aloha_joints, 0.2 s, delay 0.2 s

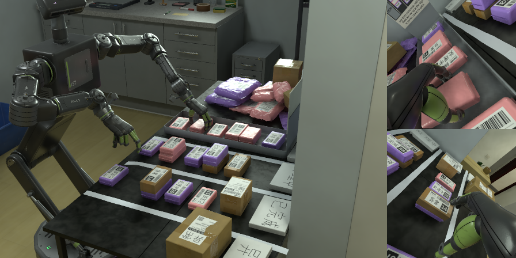R joints 89 53 -103 133 39 -75 89, 432 -163 182, 7 1 -100, 100 1 7, 96, tips 15 -9 124, 24 103 125, 6 103 125, -10 40 66, -21 39 59. L joints 54 75 -89 99 31 -27 60, 467 402 26, 7 1 -100, -100 3 -7, 61, tips 15 -8 125, 24 -84 125, 7 -84 125, -10 -40 63, -21 -39 57. Torso joints 414. Base. Camera 1412 -1485 1073, -41 79 -45, 89 45 -2
[0.940, 1.306, -1.554, 1.730, 0.538, -0.473, 1.056, 0.64, 0.015, -0.008, 0.125, 0.024, -0.084, 0.125, 0.007, -0.084, 0.125, -0.010, -0.040, 0.063, -0.021, -0.039, 0.057, 1.558, 0.927, -1.805, 2.313, 0.672, -1.316, 1.552, 1.00, 0.015, -0.009, 0.124, 0.024, 0.103, 0.125, 0.006, 0.103, 0.125, -0.010, 0.040, 0.066, -0.021, 0.039, 0.059, 0.414, 0.000, 0.000, 0.000]

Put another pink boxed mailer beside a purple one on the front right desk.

[1.029, 1.366, -1.546, 1.815, 0.710, -0.536, 0.928, 0.48, 0.017, -0.043, 0.119, 0.022, -0.067, 0.124, 0.005, -0.065, 0.121, -0.010, -0.040, 0.059, -0.021, -0.039, 0.055, 1.557, 0.932, -1.796, 2.307, 0.687, -1.306, 1.556, 1.00, 0.015, -0.010, 0.125, 0.024, 0.103, 0.126, 0.006, 0.103, 0.125, -0.010, 0.041, 0.066, -0.021, 0.039, 0.059, 0.414, 0.000, 0.000, 0.000]
